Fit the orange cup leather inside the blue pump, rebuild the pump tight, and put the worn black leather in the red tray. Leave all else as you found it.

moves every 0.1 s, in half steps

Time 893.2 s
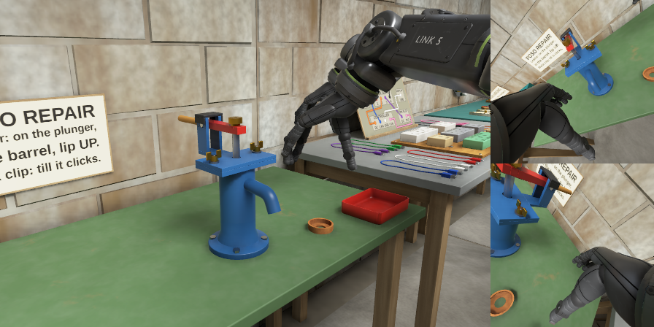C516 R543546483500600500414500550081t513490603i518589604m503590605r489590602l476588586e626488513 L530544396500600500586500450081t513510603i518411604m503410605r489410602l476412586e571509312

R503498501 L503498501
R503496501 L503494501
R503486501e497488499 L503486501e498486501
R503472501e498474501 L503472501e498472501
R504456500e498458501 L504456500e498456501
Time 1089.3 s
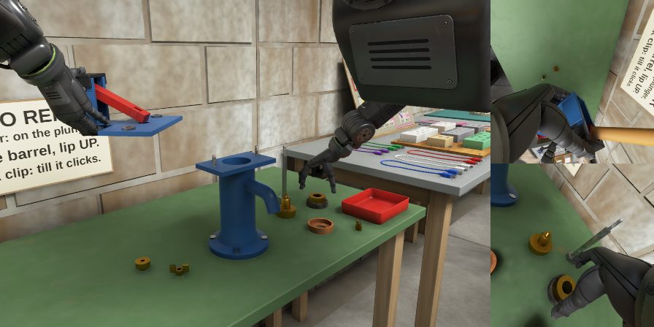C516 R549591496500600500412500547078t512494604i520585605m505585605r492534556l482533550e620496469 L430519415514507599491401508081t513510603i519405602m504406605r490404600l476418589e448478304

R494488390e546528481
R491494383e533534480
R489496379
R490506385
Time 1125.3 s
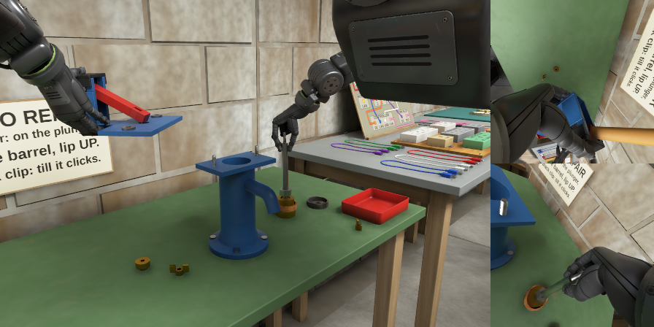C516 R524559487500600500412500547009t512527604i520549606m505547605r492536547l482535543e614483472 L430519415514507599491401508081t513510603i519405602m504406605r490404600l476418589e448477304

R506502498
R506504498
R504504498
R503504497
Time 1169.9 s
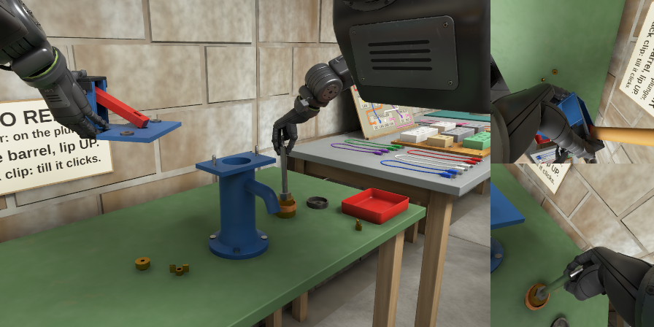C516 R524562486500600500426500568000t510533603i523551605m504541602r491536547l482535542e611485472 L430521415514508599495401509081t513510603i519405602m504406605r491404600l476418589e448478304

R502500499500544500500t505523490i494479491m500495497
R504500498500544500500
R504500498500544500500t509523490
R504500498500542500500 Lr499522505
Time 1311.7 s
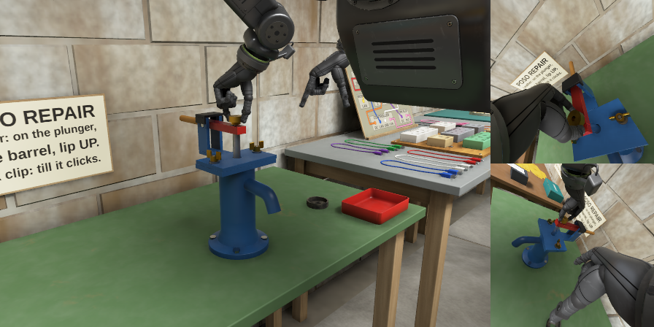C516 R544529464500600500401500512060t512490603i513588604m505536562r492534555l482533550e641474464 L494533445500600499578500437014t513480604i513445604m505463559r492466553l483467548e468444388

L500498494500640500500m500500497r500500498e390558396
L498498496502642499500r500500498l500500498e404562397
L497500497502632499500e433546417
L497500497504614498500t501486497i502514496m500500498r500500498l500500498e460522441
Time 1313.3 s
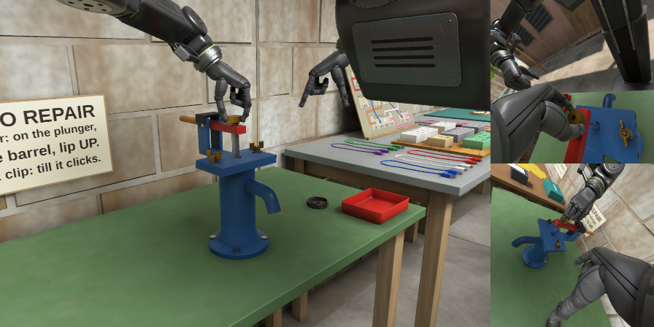C516 R543529464500600500401500512060t512490603i513588604m505536562r492534555l482533550e640474464 L493533445500600501400500509014t514479604i512443605m505462553r492464547l482465542e452475380

Lt499500500i500499500r500501501l500501501
Lt500501500i500499500
Lt500502500i500499500
L499500498t500503500i500499500
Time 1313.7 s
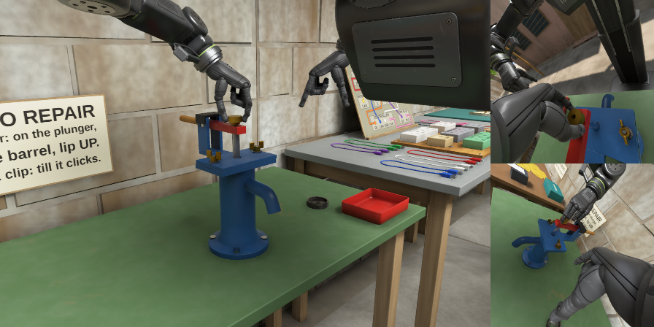C516 R543529464500600500401500512060t512490603i513588604m505536562r492534555l482533550e641474464 L494533445500600500401500511016t514480604i512440605m505462553r492465548l482466543e452475380

Lt500505500i500496500
Li500496500m500501504r500501503l500500502
Lt499502500m500500505l500501503
L500498496500482500500t499501500m500500505
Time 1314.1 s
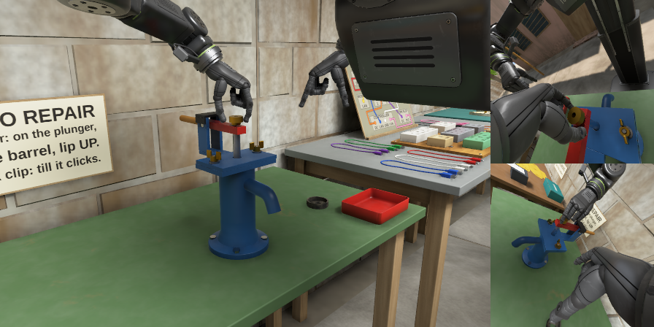C516 R543529464500600500401500512060t512490603i513588604m505536562r492534555l482533550e641474464 L493533445500600500401500511022t513485604i512436605m505463556r492466550l481466545e452475380

L501498497500440500500m500500505r500499504l501502503e477486460
L501498497500396500500m500501504
L498498496500370500500r500500504l501501502e467446425
L500498496502368499500i500501500m500500502r500500502
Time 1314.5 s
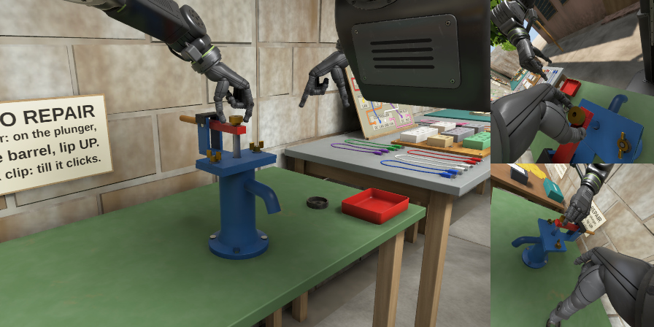C516 R543529464500600500401500512060t512490603i513588604m505536562r492534555l482533550e641474464 L493533445499600499407498464023t513485604i512436605m505464561r492466554l482468548e448471372

L500496496504384498500l500500501
L503496497503404497500
L505496496501416497500l500499501e527408508
L505498496499416498500e513456505
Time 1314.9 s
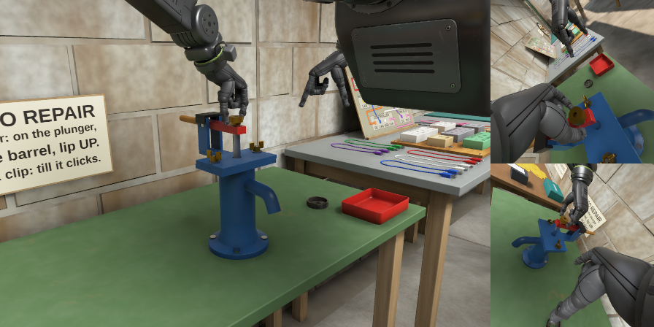C516 R543529464500600500401500512060t512490603i513588604m505536562r492534555l482533550e641475464 L493533445499600500446499416023t513485604i512436605m505464562r492466555l482468549e449455368

L505498496501412497500e493516499
L502498499504406498500
L496496502504392500500
L497496503504376500500r500501500
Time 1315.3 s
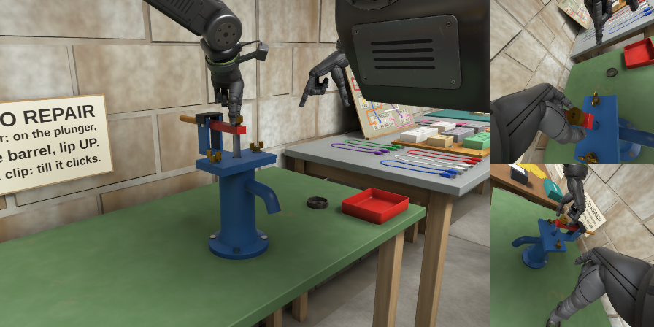C516 R543529464500600500401500512060t512490603i513588604m505536562r492534555l482533550e641474464 L494533444500600499497499400023t513485604i512436605m505464562r492466555l482467550e448459368

L501496502503364501500e545500583
L504496500503360501500e578454604
L503496501501358502500e613420616
L500496500500360504500t500499500i500502500e634410609
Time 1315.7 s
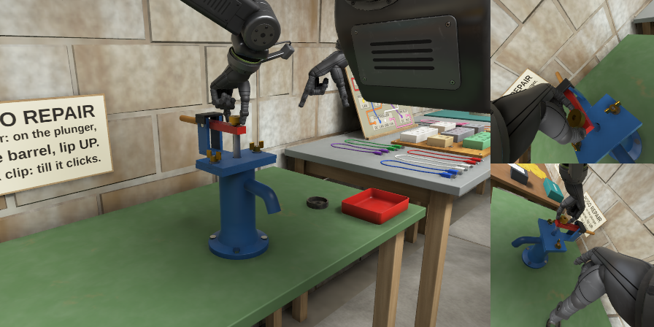C516 R543529464500600500401500512060t512490603i513588604m505536562r492534555l482533550e641474464 L494533445501600499569499428023t513485604i512436605m505464562r492467555l482467550e458454383

L499496498500394504500t500495500i500506500e614428578
Le577452544
Lt500496500i500505500
Lt500499500i500502500
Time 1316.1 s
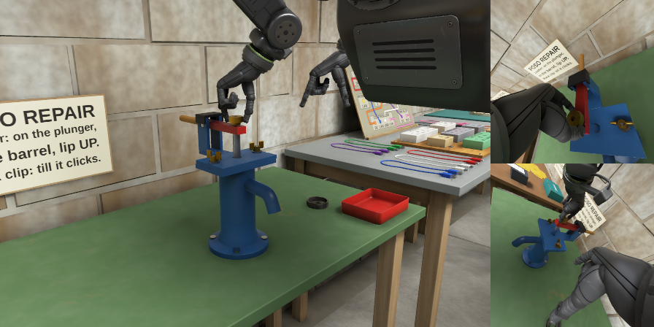C516 R544529464500600500401500512060t512490603i513588604m505536562r492534555l482533550e641474464 L494533445500600500594500466017t513482604i512442606m505464562r492467555l482467550e473445393

Lt500495499i501506499m500500499r500500499
L498498496500504500500t500494499m500500497r500500497l500500498
L499498498500538500500
L499498498500584500500t500492499i501507499m500500497l501500498
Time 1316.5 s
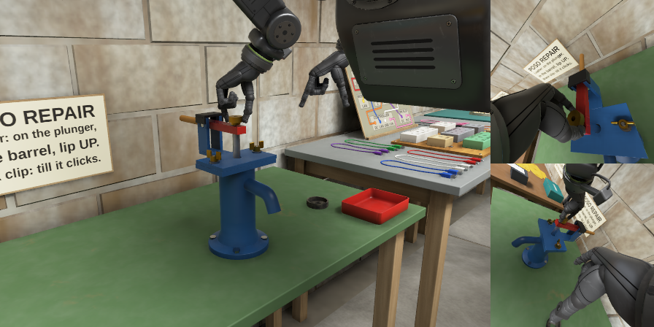C516 R544529464500600500401500512060t512490603i513588604m505536562r492534555l482533550e641474464 L494533445500600499592500462016t513481604i513443605m505463560r492467553l482467548e473444393

L498500496500620500500t500491498i501507498m500500497r500500498l501499498e418514428
L498500494500636500500t500490498i501508498r500500498e392546406
L497500493502640499500t500488497i501509497m500500497r500500498l500500498e387566393
L496500495502640499500t500487497i501510497r500500498l500500498e406564398
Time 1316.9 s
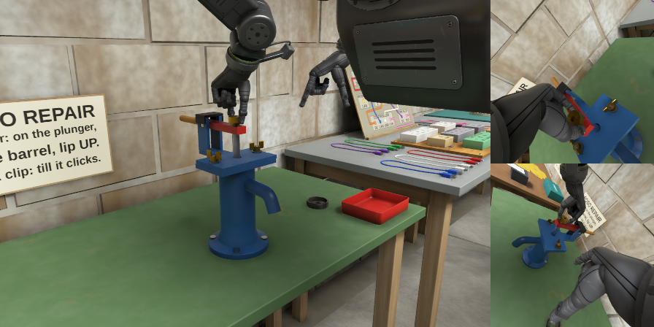C516 R544529464500600500401500512060t512490603i513588604m505536562r492534555l482533550e641474464 L494533445500600499543499410014t514480604i513444605m505463557r492467551l482466546e458449379

L496500495502630499500t499486497i501512497m500500497r500500498e433552415
L496498495502614499500t499485496i502514496r500499498l500500498
L496500495504602498500t498486496l500499498e489496474
L494498500504592498500m500499499e493504488
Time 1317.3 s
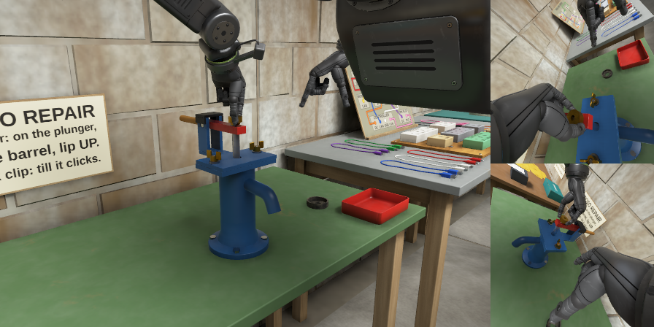C516 R544529464500600500401500512060t512490603i513588604m505536562r492534555l482533550e641474464 L494533444499600498474498404013t514478604i513443605m505463554r492466549l482466544e450453369

L494498502504586498500m500499499r499499499
L494498502504584498500
L496500500501590497500
L497500497501608497500
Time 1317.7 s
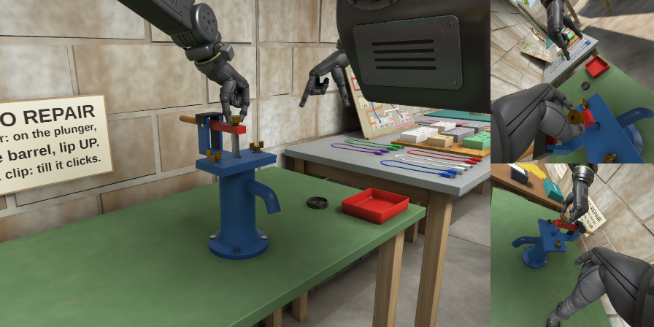C516 R544529464500600500401500512060t512490603i513588604m505536562r492534555l482533550e641474464 L494533445498600500430499428013t514479604i514444605m505462553r491465548l482465543e447463367

L497500499501626497500r500499499l500499500e513584553
L497500499500638496500
L500498500500626496500
L500498500500584496500e533524560
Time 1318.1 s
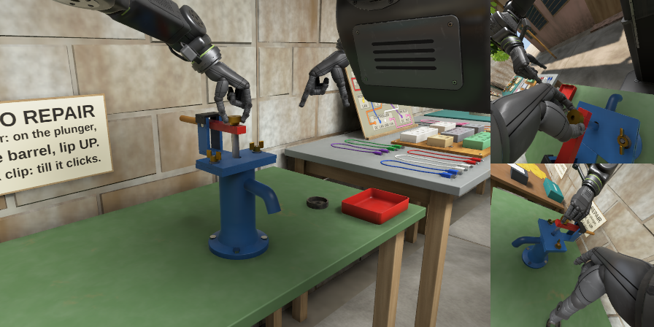C516 R544529464500600500401500512060t512490603i513588604m505536562r492534555l482533550e640474464 L493533445499600500401499485013t514479604i514444605m505462553r491464547l482465543e450475377

Lt499492499i500509498
L499498498500512500500t500499500i500502500
Lt500501500i500499500
L499500498t500501500i501499500
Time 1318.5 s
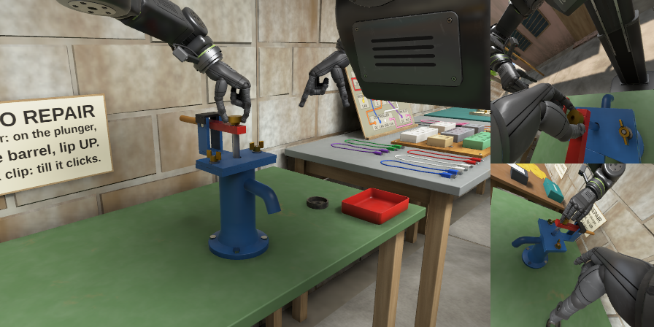C516 R543529464500600500401500512060t512490603i513588604m505536562r492534555l482533550e641474464 L493533445501600500401501512015t515480604i513442606m505462553r491464547l482464543e452475380

L500500500500480500500t500502500i501499500
L500500500500438500500t500503500i501498500e477488460
L499498498500396500500t500504500i500497500
L498498494500370500500t500502500e465450426
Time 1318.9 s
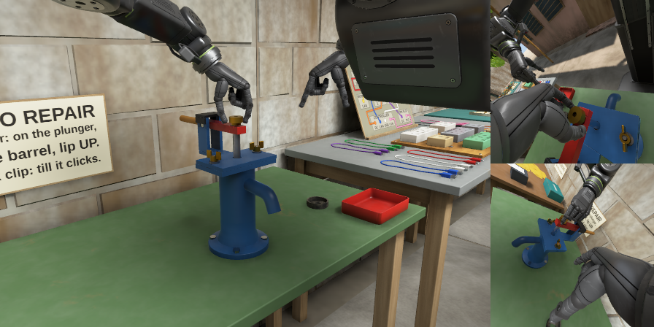C516 R544529464500600500401500512060t512490603i513588604m505536562r492534555l482533550e641474464 L493533446499600500401499483020t515483604i514438606m505462553r491464547l482464543e449474375

L500496494502368499500
L502496495504384498500m500500501r500500501e499410466
L506496498503402497500
L505498496501412497500m500500502l500500501e526412506
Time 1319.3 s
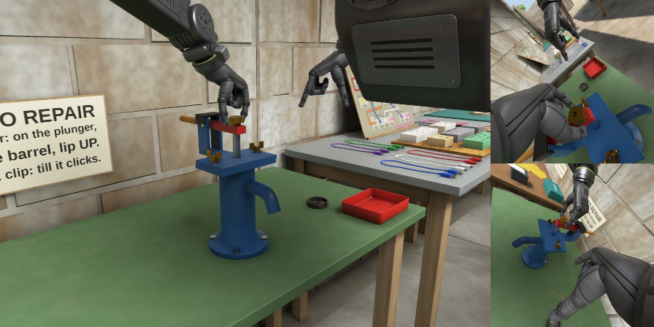C516 R543529464500600500401500512060t512490603i513588604m505536562r492534555l482533550e641474464 L493533445499600500436499423021t514484604i514437606m505462554r491464548l482464543e447460367

L505498496499414498500t499501500i499499500m500501504r500500501l500501503e510468503
L505498496501410497500m500501506r500503503l501502505e489530494
L500496500504402498500m500501506r500502505l500501503
L496496502504386500500t499501500
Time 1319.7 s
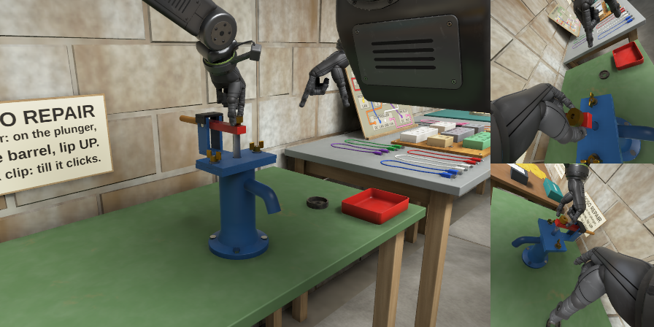C516 R544529464500600500401500512060t512490603i513588604m505536562r492534555l482533550e641474464 L494534444500600498483498401022t514484604i513436606m505464560r492467551l482466547e448459367

L496496502504370500500m500500502r500500503l500500501e522524558
L501496502503362501500r500499503e549490588
L505496502503358501500m500500501r500500502l500500501e584446610
L503496501502358504500l500500501e616418619
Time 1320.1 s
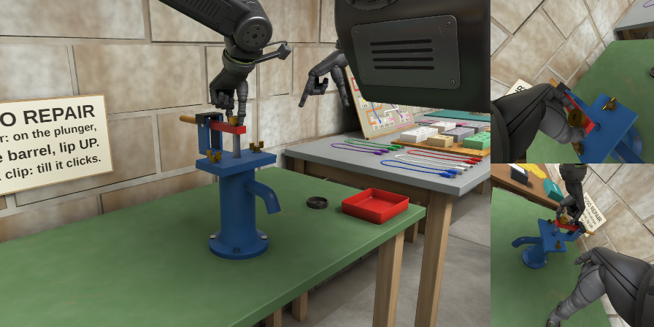C516 R543529464500600500401500512060t512490603i513588604m505536562r492534555l482533550e641474464 L494533445502600499557499418022t513485604i513436606m505464562r492466555l481466548e454459379

L501496497500366504500t499497500i499504499l501501502e630412606
L498496496500404504500t499495500i499506499e606432573
L498496496t500495500i500506500
Lt500496500i500504500e530480516
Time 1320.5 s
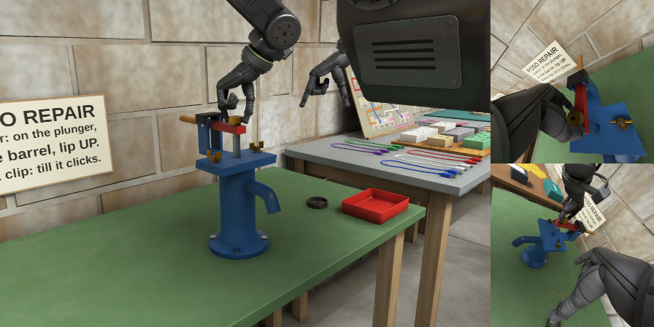C516 R544529464500600500401500512060t512490603i513588604m505536562r492534555l482533550e641474464 L494533445500600500594500465016t512481604i513441605m505464562r492467555l482467550e471447393

hold
L497498497500498500500t501492498i501507498m500500498r500499498l500500499
Lt501486496i502512496m500500497r500500497l500500498
Lt501486496i502512496
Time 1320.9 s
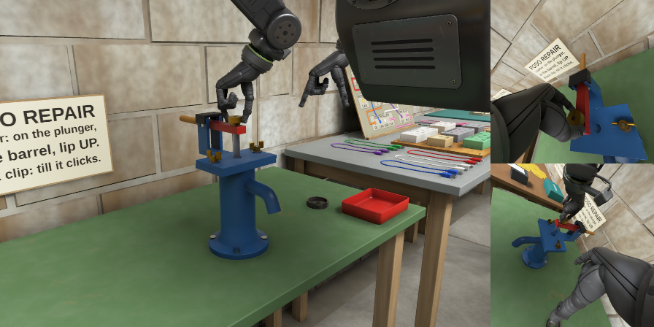C516 R543529464500600500401500512060t512490603i513588604m505536562r492534555l482533550e641474464 L494533445500600500594500467014t513480604i513444605m505464560r492466554l482467549e473446393

Lt501485496i501513496m500500497r500500498l501500498
L498498496500526500500r500500498l501499498
L498498496500570500500m500500497r500500498e468488464
L498498496500610500500r500500498l500500498
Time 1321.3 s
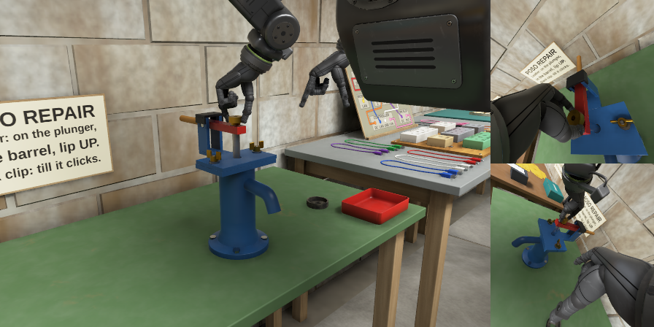C516 R544529464500600500401500512060t512490603i513588604m505536562r492534555l482533550e641474464 L494533445500600500589500454013t513479604i512444604m506464557r492466551l483466546e471445391

L500498496500632500500e406528413
L500498494500640500500m500500497r500500498l500500498e388560397
L498500494502642499500e396570394
L496500495502634499500e423556408
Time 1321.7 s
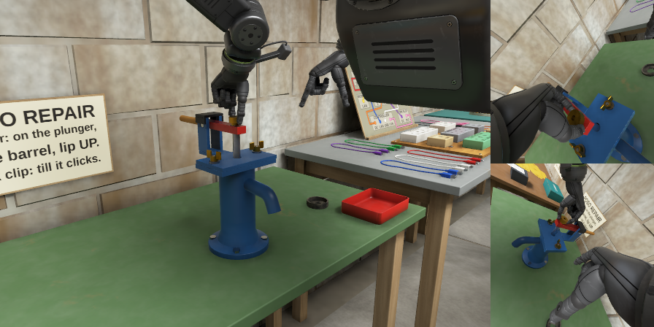C516 R543529464500600500401500512060t512490603i513588604m505536562r492534555l482533550e641474464 L494533445500600498530499405013t513479604i512444604m506464554r492466549l482466544e455451376

L497498497502620499500m500499499r500499499l500499499e457530438
L498500496502606499500
L497498499504594498500e497494486
L496498502504586498500
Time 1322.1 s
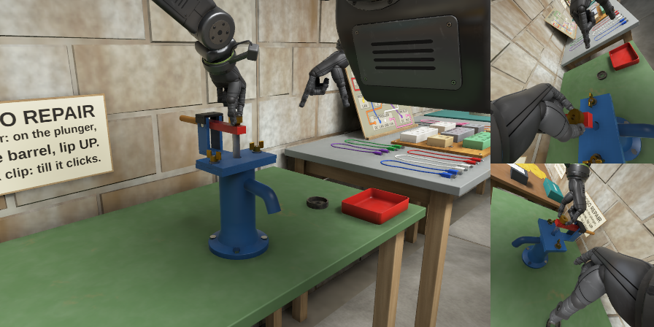C516 R544529464500600500401500512060t512490603i513588604m505536562r492534555l482533550e641474464 L494533444499600498471498404013t514478604i512443605m506463553r492466548l482465544e450453368

L494498502504582498500t498487497i502514497r500499499l500499499
L496498500501586497500
L499500498501602497500
L499500498500622496500e506588541
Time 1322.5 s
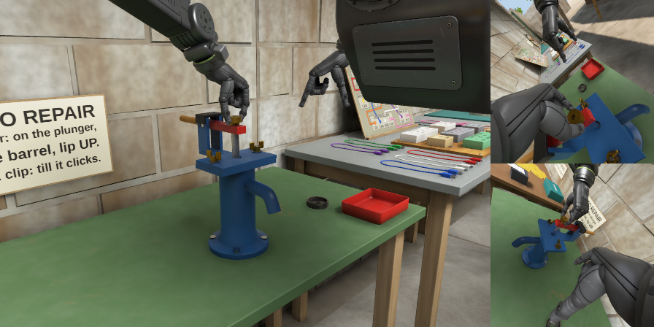C516 R543529464500600500401500512060t512490603i513588604m505536562r492534555l482533550e641474464 L493533445498600500424498435013t514478604i512443605m506463553r492465547l482464543e447465368

Re496496502 L501500497500636496500t498489497i502513496r499499500
L501498497500634496500t498491498i502512497
L502498499500596496500t498493498i502510497
Lt499494498i502507498
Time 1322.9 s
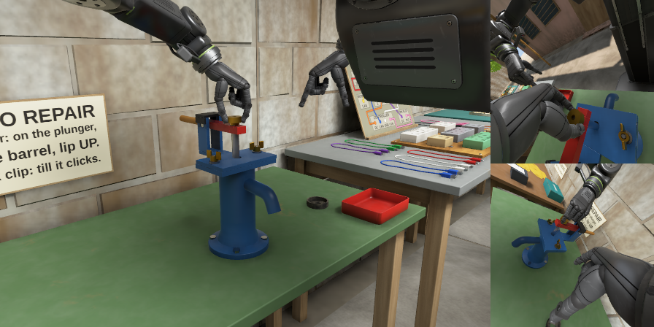C516 R543529464500600500401500512060t512490603i513588604m505536562r492534555l482533550e640474464 L493533445500600501400500503013t513479604i513443605m506463553r491464547l482464543e451474379

Lt499498500i500502500
Lt501500500i499499500
Lt500501500i499499500
L501500497500492500500t500502500i500499500
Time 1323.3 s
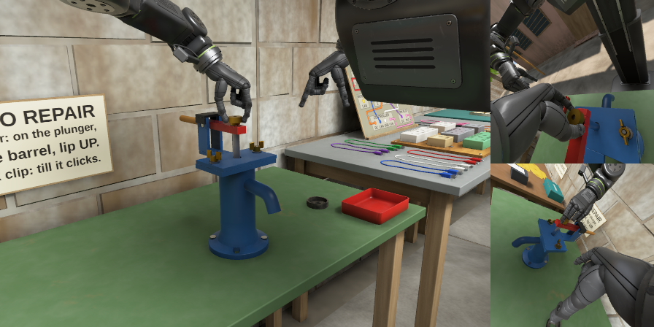C516 R543529464500600500401500512060t512490603i513588604m505536562r492534555l482533550e641474464 L493533445501600500401501510015t513480604i512441605m506463553r491464547l482464543e452475380

L499500498500452500500t500503500i500498500
L498500496501408502500t500505500i500496500m500500501r500501501l500501501
L498498496500376500500m500501505r500500501l501502504e462462425
L500498496500366500500m500500505r501503503l500501503
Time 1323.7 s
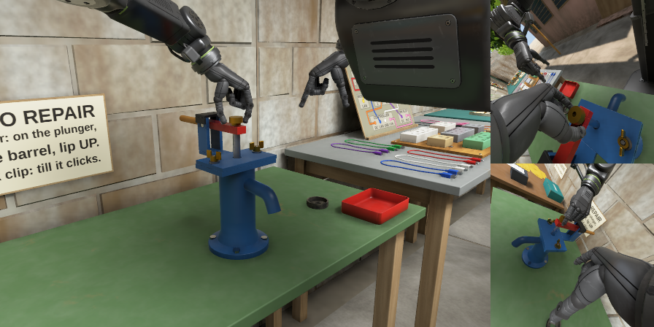C516 R543529464500600500401500512060t512490603i513588604m505536562r492534555l482533550e641474464 L493534445499600500405499469021t513484604i512437605m506463555r491465548l482466544e448472372

L502496495501378497500m500500505r500501505l501501504e497408462
L503496497503396497500m500500505r500501503l500501503
L503496497504410498500r500500502l501501503e528402504
L505496496501414497500r500500502e513454501
